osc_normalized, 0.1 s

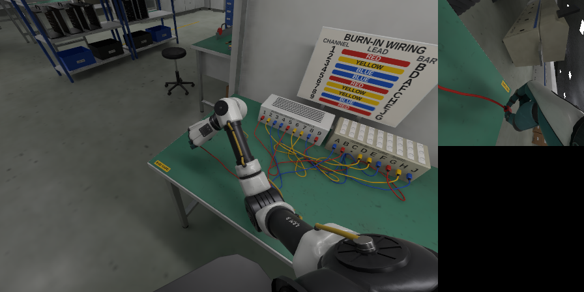R 577 -174 922, 58 13 -81, -29 95 -5, 0, tips 14 37 123, 19 59 125, 7 45 63, -10 43 56, -22 42 51. Base. Head -25 44. Camera 88 -38 1435, 62 -30 -73, -42 -91 2

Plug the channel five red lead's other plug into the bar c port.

[0.014, -0.080, -0.003, 0.007, 0.012, -0.077, 1.00, 0.000, 0.000, 0.000, 0.000, 0.000, 0.000, 0.000, 0.000, 0.000, 0.000, 0.000, 0.000, 0.000, 0.000, 0.000, 0.000, 0.000, 0.000, 0.000, 0.000]
